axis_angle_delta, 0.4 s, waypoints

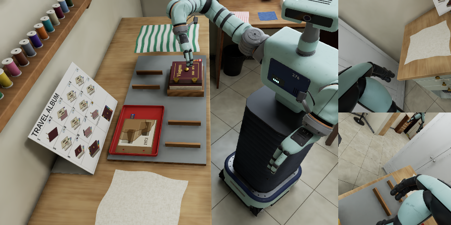R 399 -304 1160, 0 0 -100, 40 92 0, 50, tips 13 8 105, 20 70 105, 6 71 105. L 497 259 1205, 0 0 -100, -100 0 0, 81, tips 13 10 103, 18 -89 104, 3 -90 105. Base. Camera 903 391 1798, -32 -58 -75, -82 56 -8

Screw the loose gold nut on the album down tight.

done
